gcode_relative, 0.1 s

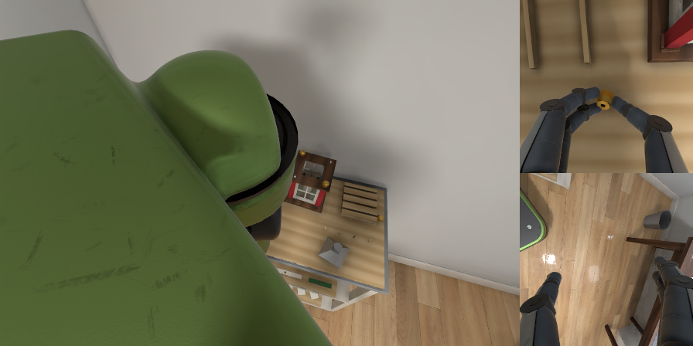R 339 -317 111, 40 -15 -90, 85 -31 43, 126, tips 0 -75 146, 12 74 147, -12 74 147. L 268 527 58, 17 29 -94, 66 -74 -11, 12, tips 0 14 144, 12 -17 146, -12 -12 146. Base. Head 68 55. Camera 58 67 998, 22 54 -81, 93 -38 0

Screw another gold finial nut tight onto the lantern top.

T2 G91 G1 X2.9 Y9.3 Z-0.1 A5.7 B-4.1 C0.5 S0.4
